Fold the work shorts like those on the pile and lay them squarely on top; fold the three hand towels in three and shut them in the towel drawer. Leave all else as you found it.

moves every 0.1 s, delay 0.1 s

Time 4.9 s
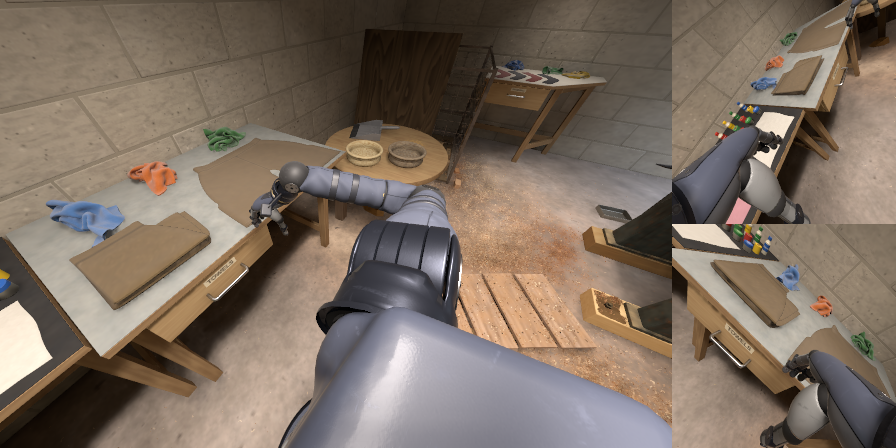C546 R451624366500600500406500535081t515499624i521593626m504595625r488595622l472597606e553588350 L363589210500600500535500406096t515512623i521394624m504394625r487393622l472396602e411576130 E434546

R502475476500484500500t500512500i500489500m500488500r500488500l500489502
R502474474500483500500t500506500i500498500m500499500r500495500
R502474474500482500500t500499500i500499500m500499500l500497500
R502473474500482500500t500502500i500498500m500498500r500498500l500497500
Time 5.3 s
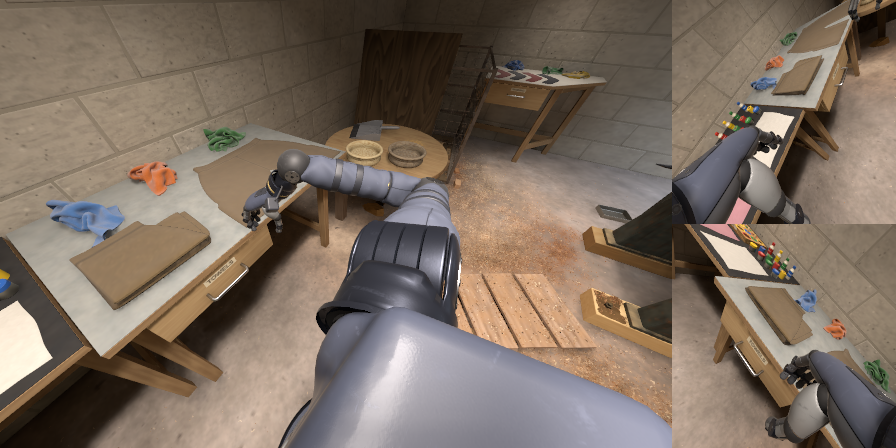C546 R452614356500600500401500514056t515512624i521582626m504583625r488582622l472585609e553584352 L363589210500600500535500406096t515512623i521394624m504394625r487393622l472396602e411576130 E434546

R502473474499482500500t501515498i500490499m500494499
R502473474499482500500t500503500i500497500m500496500
R502474474499483499500i500501500
R501475475500483499500
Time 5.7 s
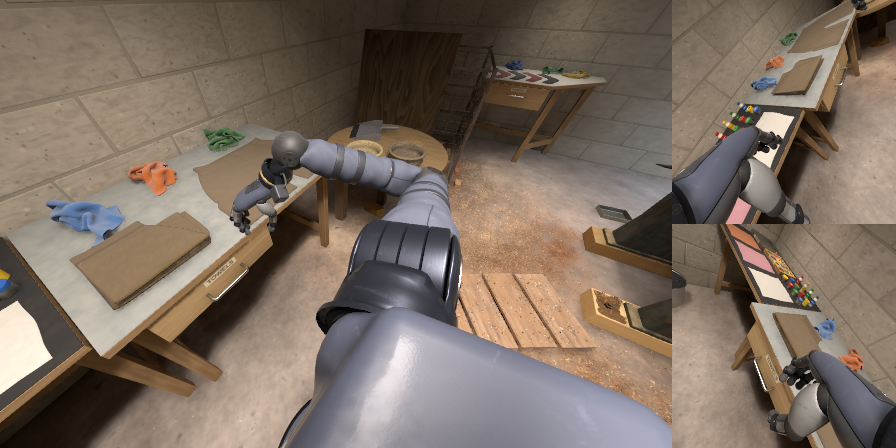C546 R453601343500600500401500483045t515518624i521577625m504579625r488580622l472582609e551576356 L363589210500600500535500406096t515512623i521394624m504394625r487393622l472396602e411576130 E434546

R501476476500484500500t500498500
R502478479499486500500
R502483483499489500500
R501488488499492500500
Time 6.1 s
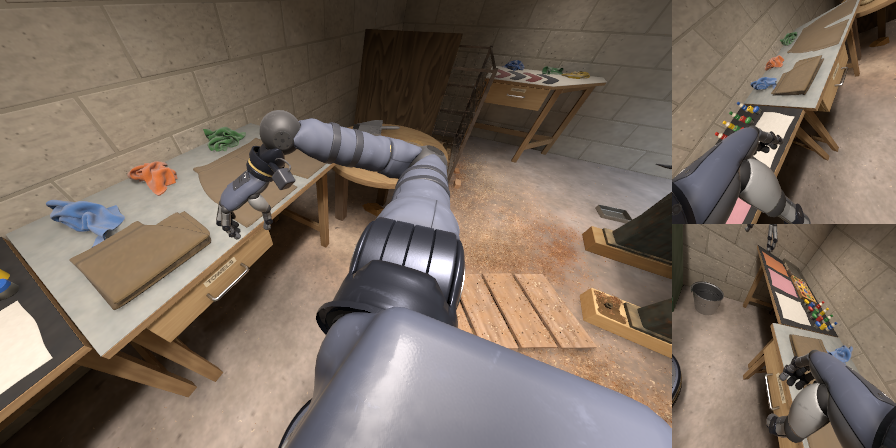C546 R453591333500600500408500462050t515514624i521579625m504579625r488580622l472582609e549565359 L363589210500600500535500406096t515512623i521394624m504394625r487393622l472396602e411576130 E434546

R500494494
hold
R500500500500500500500
hold
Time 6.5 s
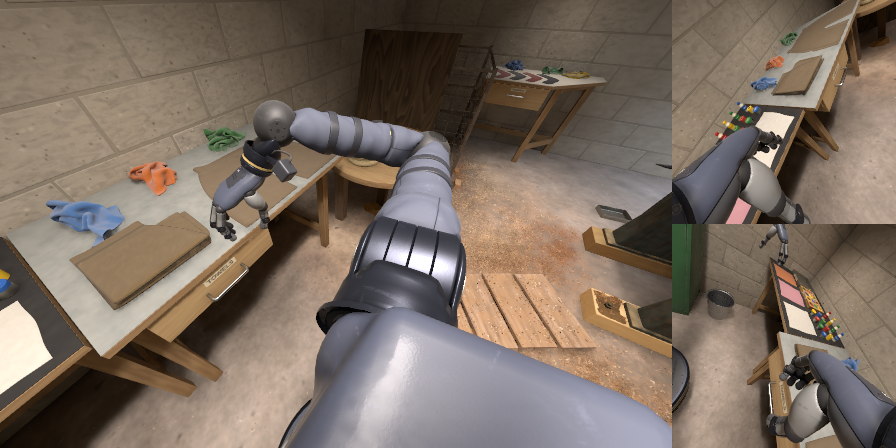C546 R453589331500600500410500457050t515514624i521579625m504579625r488580622l472582609e549562360 L363589210500600500535500406096t515512623i521394624m504394625r487393622l472396602e411576130 E434546

B500500499
B501500495
B501500487
B502500478
R501500501 L500500501 B503500470
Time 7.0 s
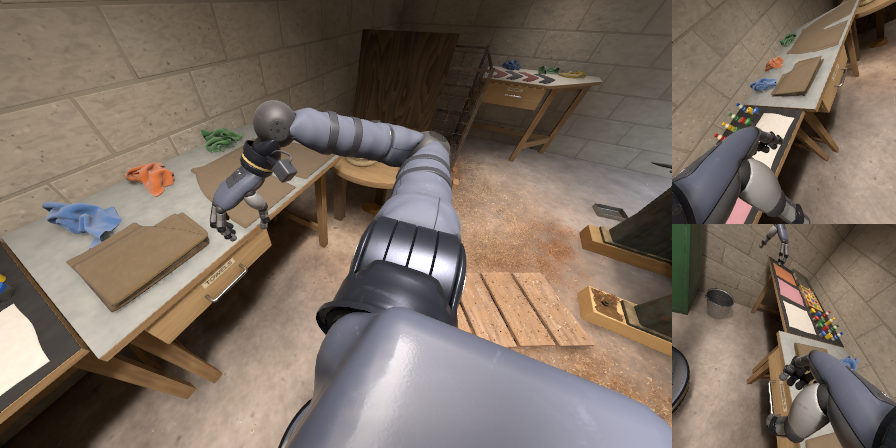C546 R453589331500600500410500457050t515514624i521579625m504579625r488580622l472582609e549562360 L363589210500600500535500406096t515512623i521394624m504394625r487393622l472396602e411576130 E434546

B504500463
R500501501 L500500501 B505500456
R500500501 L500500501 B506500449
B506500442
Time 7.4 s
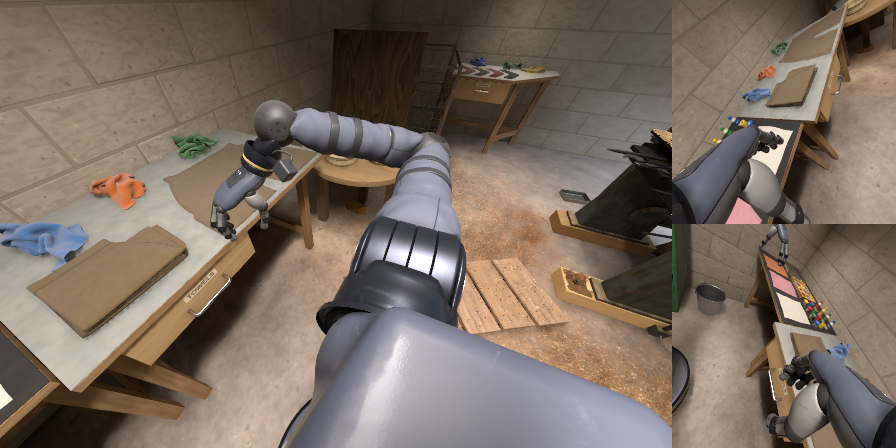C546 R454589331500600500410500457050t515514624i521579625m504579625r488580622l472582609e551562359 L363589211500600500535500406096t515512623i521394624m504394625r487393622l472396602e408576133 E434546

B506500436
R501500500 L501499501 B507500432
B508499427
L500500501 B509499423
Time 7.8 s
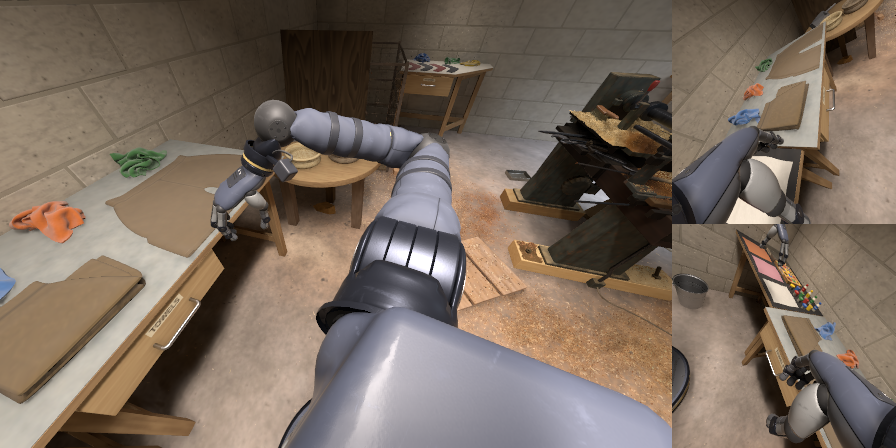C546 R454589331500600500410500457050t515514624i521579625m504579625r488580622l472582609e548563360 L363589211500600500535500406096t515512623i521394624m504394625r487393622l472396602e410576130 E434546

R500500501 B509499420
R501500501 B509499418
B509499416
B509499416
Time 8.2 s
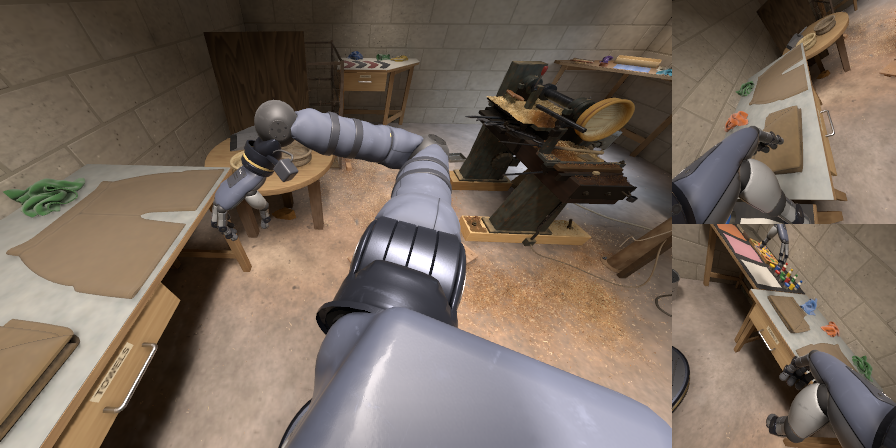C546 R454589331500600500410500457050t515514624i521579625m504579625r488580622l472582609e553564359 L363589211500600500535500406096t515512623i521394624m504394625r487393622l472396602e407576134 E434546

B509499416
B509499416
B509499418
B508499421
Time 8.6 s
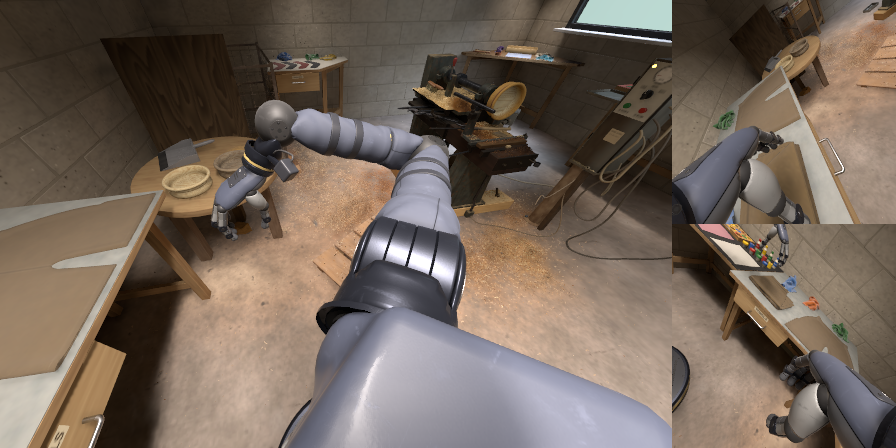C546 R454589331500600500410500457050t515514624i521579625m504579625r488580622l472582609e552564359 L363589211500600500535500406096t515512623i521394624m504394625r487393622l472396602e407576134 E434546

B508499424
B508499428
B507499433
B506499438
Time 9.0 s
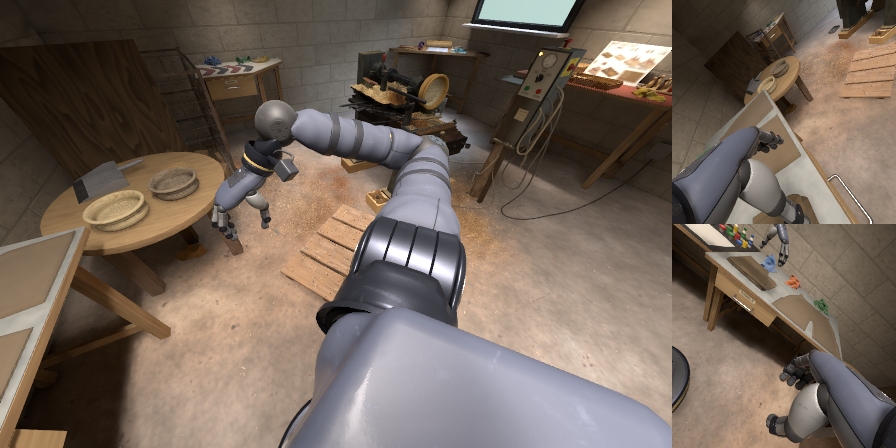C546 R454589331500600500410500457050t515514624i521579625m504579625r488580622l472582609e548564359 L363589211500600500535500406096t515512623i521394624m504394625r487393622l472396602e410576131 E434546

R500500499 B506499443
B505499450
L500500499 B504499458
B504499465
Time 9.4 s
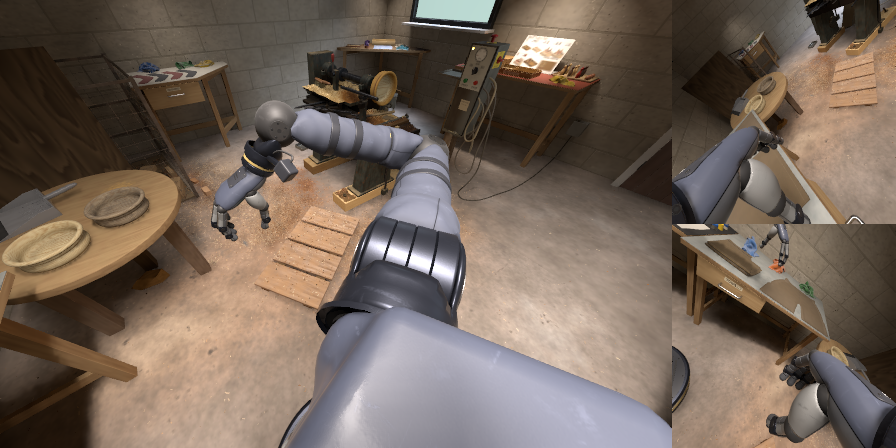C546 R454589331500600500410500457050t515514624i521579625m504579625r488580622l472582609e548563359 L363589211500600500535500406096t515512623i521394624m504394625r487393622l472396602e410576130 E434546

R500499499 B503499472
L500500499 B502500480
R499500500 B501500488
R499500499 L500499498 B501500495
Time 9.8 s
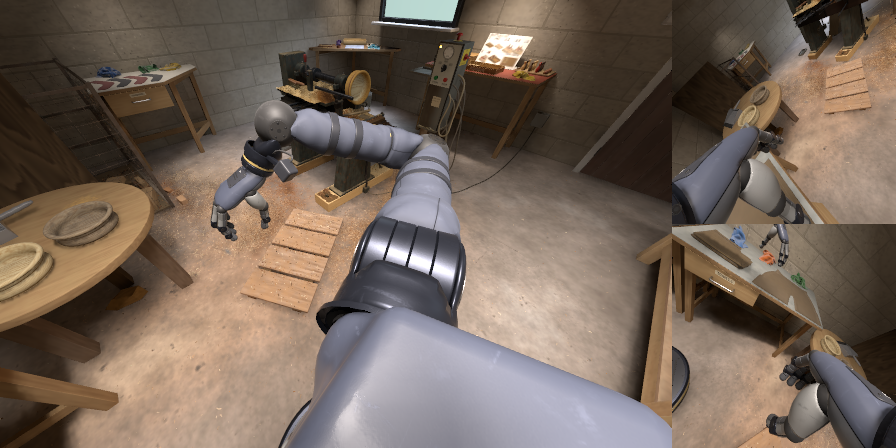C546 R454589331500600500410500457050t515514624i521579625m504579625r488580622l472582609e549563359 L363589211500600500535500406096t515512623i521394624m504394625r487393622l472396602e410576130 E434546

B505500499
L500500499 B512500501
B520500501
B528500502
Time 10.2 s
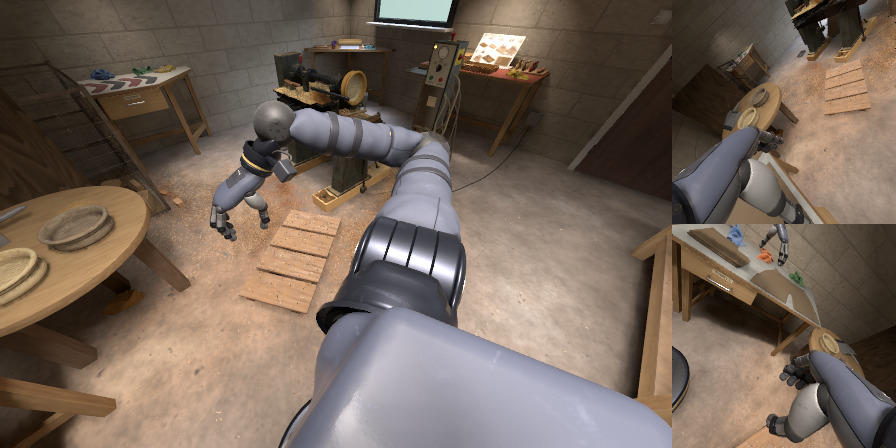C546 R453589331500600500410500457050t515514624i521579625m504579625r488580622l472582609e547562361 L363588210500600500535500406096t515512623i521394624m504394625r487393622l472396602e409576131 E434546

B536500503
B543500503
B549500503
B554500502
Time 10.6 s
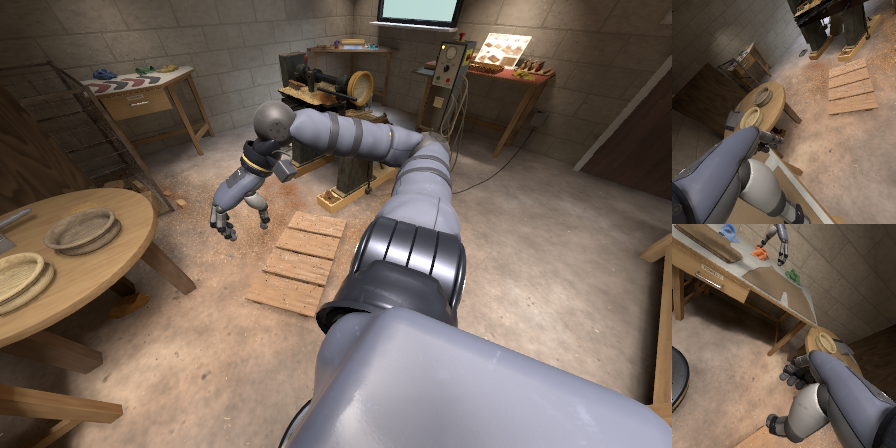C546 R453589331500600500410500457050t515514624i521579625m504579625r488580622l472582609e548562360 L363589210500600500535500406096t515512623i521394624m504394625r487393622l472396602e410576130 E434546

B559500501
B563500501
B567500501
B570500501
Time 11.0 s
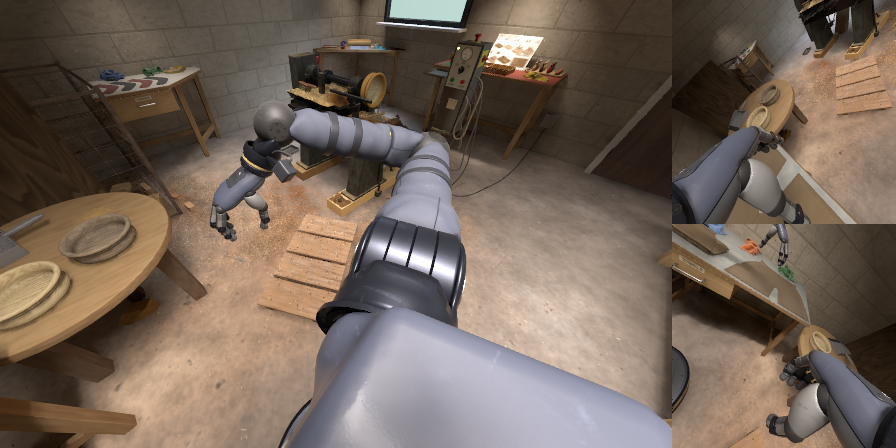C546 R453589331500600500410500457050t515514624i521579625m504579625r488580622l472582609e548562360 L363589210500600500535500406096t515512623i521394624m504394625r487393622l472396602e410576130 E434546

B572500501
B573500501
B573500500
B572500500
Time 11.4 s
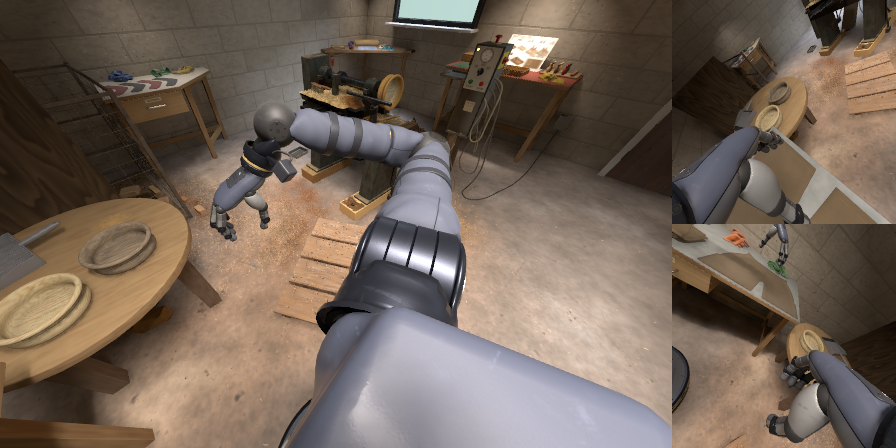C546 R453589331500600500410500457050t515514624i521579625m504579625r488580622l472582609e549562360 L363589210500600500535500406096t515512623i521394624m504394625r487393622l472396602e411576130 E434546

B570500500
B567500501
B563500500
B559500500
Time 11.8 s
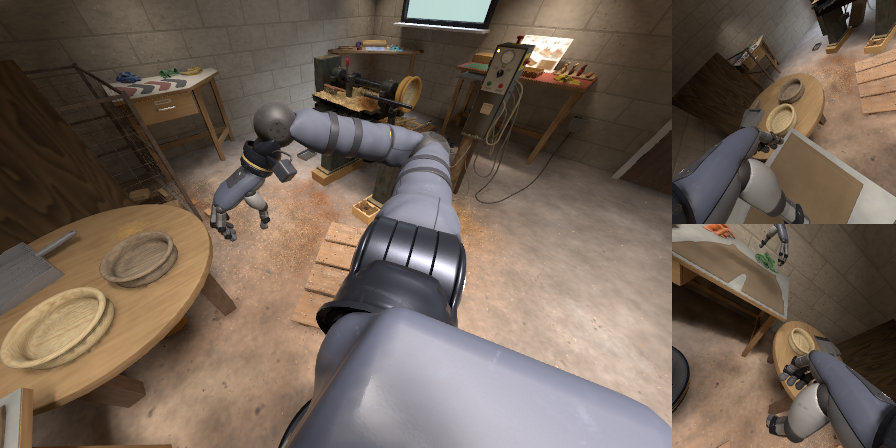C546 R453589331500600500410500457050t515514624i521579625m504579625r488580622l472582609e546562361 L363589210500600500535500406096t515512623i521394624m504394625r487393622l472396602e408576131 E434546

B555500500
B549500500
B543500500
B536500500
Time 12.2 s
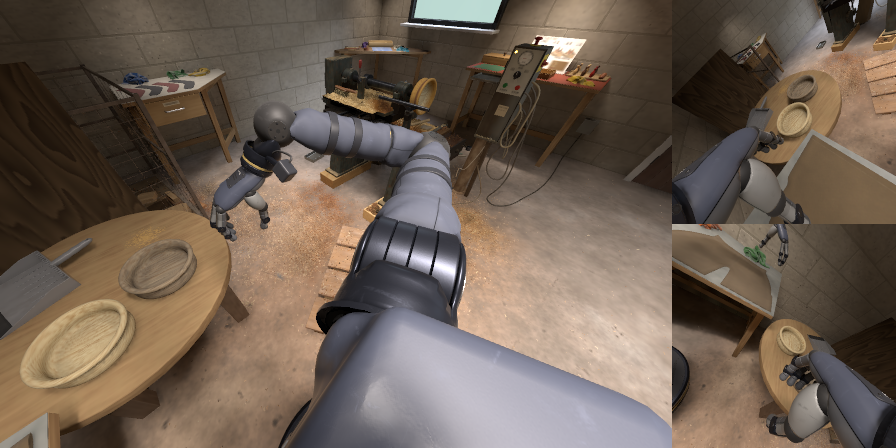C546 R454589331500600500410500457050t515514624i521579625m504579625r488580622l472582609e547562360 L363589210500600500535500406096t515512623i521394624m504394625r487393622l472396602e409576131 E434546

B528500500
B520500500
B513500500
hold
